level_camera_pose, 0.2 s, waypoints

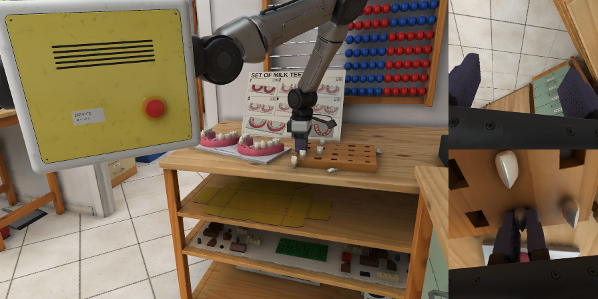R 245 373 1061, -1 100 0, -37 0 -93, 12. L -403 55 1046, 0 100 0, 93 0 36, 94. Base. Camera 1196, -2 32 95, 100 6 0
R561593515499600500463500407012 L399514512500600500593500536094 B500500500

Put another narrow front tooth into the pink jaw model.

R560577516500600500464500407007
